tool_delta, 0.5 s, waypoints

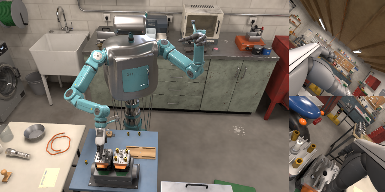R -229 1009 784, -1 100 0, -12 0 -99, 73, tips 15 -13 123, 16 106 124, 6 44 74. L 222 463 1017, -80 -5 -60, -59 27 76, 96, tips 15 12 123, 21 -106 124, 4 -106 125. Base. Camera 2015, 0 62 78, 100 0 0

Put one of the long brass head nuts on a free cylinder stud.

R470489493500500501471t500519502i499478502m500500500 B500500500
